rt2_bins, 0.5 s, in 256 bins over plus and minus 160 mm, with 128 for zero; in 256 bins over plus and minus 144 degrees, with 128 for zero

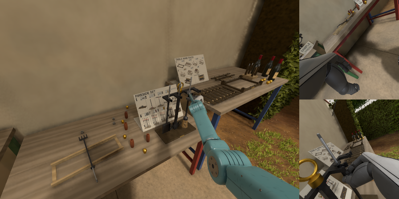R 784 -463 927, 92 10 -38, 12 -99 2, 2, tips 16 36 124, 20 53 126, 5 53 125. L 95 419 611, 0 0 -100, -100 0 0, 49, tips 15 -15 124, 21 -79 126, 4 -79 125. Base. Head -15 31. Camera 175 -24 1336, 83 -23 -51, -26 -96 0

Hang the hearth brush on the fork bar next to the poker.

0 130 128 122 128 128 128 255 128 128 128 128 128 128 128 128 128 128 128 128 128 128 128 124 128 128 128 128 128 128 128 128 128 128 128 128 128 128
